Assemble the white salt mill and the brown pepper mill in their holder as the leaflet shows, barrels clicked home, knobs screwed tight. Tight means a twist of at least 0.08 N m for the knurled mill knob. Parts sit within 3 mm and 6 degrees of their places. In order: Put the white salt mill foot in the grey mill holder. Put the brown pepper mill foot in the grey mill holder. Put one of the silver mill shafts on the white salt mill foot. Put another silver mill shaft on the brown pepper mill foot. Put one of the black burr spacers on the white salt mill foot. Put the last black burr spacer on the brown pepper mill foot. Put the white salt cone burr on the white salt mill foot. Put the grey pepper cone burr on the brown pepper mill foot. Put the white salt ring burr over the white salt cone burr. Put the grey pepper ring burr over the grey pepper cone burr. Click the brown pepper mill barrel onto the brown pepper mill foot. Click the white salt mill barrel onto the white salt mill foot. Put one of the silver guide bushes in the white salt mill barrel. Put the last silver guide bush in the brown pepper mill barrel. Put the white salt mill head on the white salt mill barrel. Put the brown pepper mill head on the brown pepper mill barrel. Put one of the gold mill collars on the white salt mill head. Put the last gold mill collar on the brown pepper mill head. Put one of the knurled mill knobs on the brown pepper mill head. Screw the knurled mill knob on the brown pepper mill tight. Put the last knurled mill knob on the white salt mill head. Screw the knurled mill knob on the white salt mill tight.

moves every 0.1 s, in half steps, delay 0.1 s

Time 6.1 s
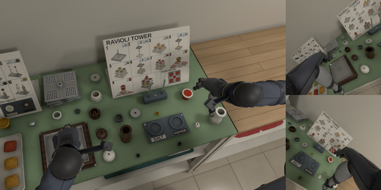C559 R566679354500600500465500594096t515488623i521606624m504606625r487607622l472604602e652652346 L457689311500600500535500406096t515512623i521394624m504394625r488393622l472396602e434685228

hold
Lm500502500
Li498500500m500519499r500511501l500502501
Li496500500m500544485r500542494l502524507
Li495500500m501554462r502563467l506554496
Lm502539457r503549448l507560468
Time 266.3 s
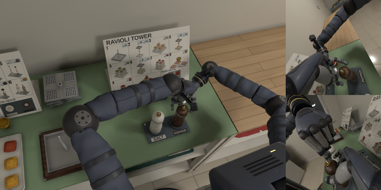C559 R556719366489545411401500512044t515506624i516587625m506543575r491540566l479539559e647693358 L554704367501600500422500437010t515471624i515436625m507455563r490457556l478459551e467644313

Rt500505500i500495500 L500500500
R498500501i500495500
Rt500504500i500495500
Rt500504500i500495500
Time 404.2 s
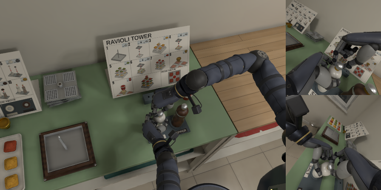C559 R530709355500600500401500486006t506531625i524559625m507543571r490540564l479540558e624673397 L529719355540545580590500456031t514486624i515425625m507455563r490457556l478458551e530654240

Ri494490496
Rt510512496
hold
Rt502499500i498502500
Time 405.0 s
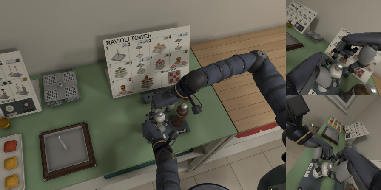C559 R530709355500600500401500486016t515524624i516567625m507543571r490540564l479540558e624673397 L529719355540545580590500456031t514486624i515425625m507455563r490457556l478458551e530654240

Rt486506500i514494500
Rt489508500i510492500
Rt497508500i503492499
Rt505511499i496489497
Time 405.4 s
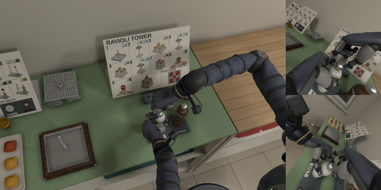C559 R530709355500600500401500486007t499530624i531560625m507543571r490540564l479540558e624673397 L529719355540545580590500456031t514486624i515425625m507455563r490457556l478458551e530654240

Rt510512498i493488496
Rt511507499i494491497
hold
Rt510507499i494491497
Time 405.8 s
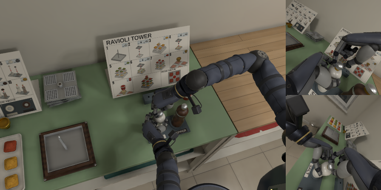C559 R530709355500600500401500486002t503533624i528557625m507543571r490540564l479540558e624673397 L529719355540545580590500456031t514486624i515425625m507455563r490457556l478458551e530654240

Rt510508498
Rt511508498i493491496
Rt511509497i493490495
Rt512511496i494490495
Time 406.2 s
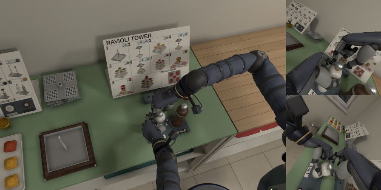C559 R530709355500600500401500486007t507530625i523560626m507543571r490540564l479540558e624673397 L529719355540545580590500456031t514486624i515425625m507455563r490457556l478458551e530654240

Ri496489496
R502500499t509513496
Rt502499500i497501500
Rt501496500i499504500
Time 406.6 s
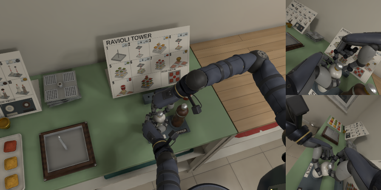C559 R530709355500600500401500486010t515528624i516562625m507543571r490540564l479540558e624673397 L529719355540545580590500456031t514486624i515425625m507455563r490457556l478458551e530654240

Rt500495500i499505500
Rt497497500i503503500
Rt491500500i509500500
Rt486505500i513495500
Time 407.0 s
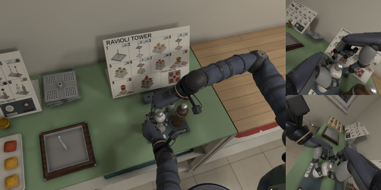C559 R530709355500600500401500486017t513523624i517567625m507543571r490540564l479540558e624673397 L529719355540545580590500456031t514486624i515425625m507455563r490457556l478458551e530654240

Rt487508500i513493500
Rt494508499i506492499
Rt502510499i498490498
Rt508512499i493488497
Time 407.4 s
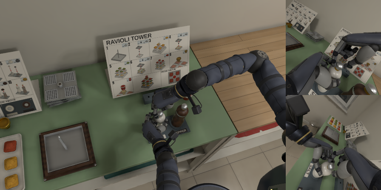C559 R530709355500600500401500486005t500531624i531559625m507543571r490540564l479540558e624673397 L529719355540545580590500456031t514486624i515425625m507455563r490457556l478458551e530654240

Rt509511499i493488497
R500500500t511507500i495491497
Rt511507499i495492496
Rt511507498i494492495
